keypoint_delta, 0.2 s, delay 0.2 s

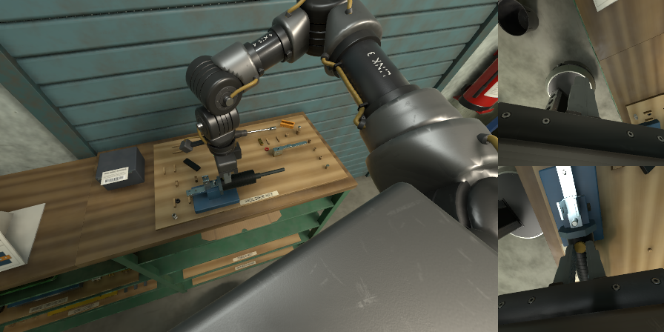R -66 484 344, 0 100 0, -31 0 95, 16. L -499 400 73, 0 100 0, 36 0 93, 0. Base. Head -30 52. Camera 592, 0 79 62, 100 0 0

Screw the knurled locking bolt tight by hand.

R500500497477500485523500515 L500500500501500504498500495 B500500500
